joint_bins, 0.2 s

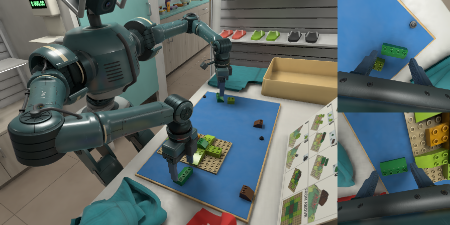R joints 91 42 -102 108 -93 79 73, 431 -162 53, 0 0 -100, 12 99 0, 73. L joints 99 77 -109 118 -93 80 -113, 372 348 63, 0 0 -100, -44 90 0, 73. Torso joints 342. Base. Camera 668 -559 543, -47 70 -53, 86 51 -9

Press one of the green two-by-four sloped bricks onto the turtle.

123 128 126 127 123 122 127 169 128 128 128 128 128 128 128 168 128 128 128 128
